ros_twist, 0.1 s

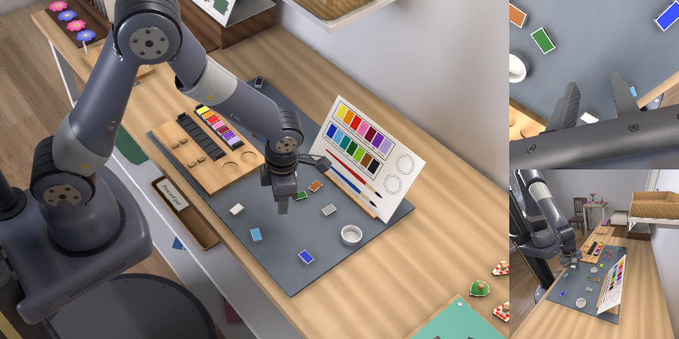R 432 -188 84, 1 0 -100, -47 -88 -1, 38. Base. Camera -35 -754 1056, 37 53 -76, 81 -59 -1

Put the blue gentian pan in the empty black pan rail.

twist: {linear: {x: -0.044, y: -0.273, z: -0.028}, angular: {x: 0.01, y: 0.02, z: 1.14}}
gripper: {position: 0.038}
cmd_vel: {linear: {x: 0.000, y: 0.000}, angular: {z: 0.00}}
